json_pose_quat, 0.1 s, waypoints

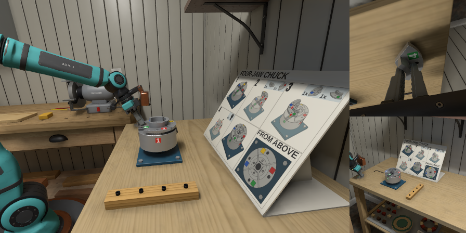R 498 251 879, 46 2 -89, -4 100 0, 12. Camera 646 -569 1134, 2 96 -28, 100 -3 -4
{"arm": {"position": [0.498, 0.251, 0.879], "rotation": [0.239, -0.019, 0.971, 0.004], "gripper": 0.012}}

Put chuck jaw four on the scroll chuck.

{"arm": {"position": [0.498, 0.252, 0.897], "rotation": [0.240, -0.014, 0.971, 0.004], "gripper": 0.000}}
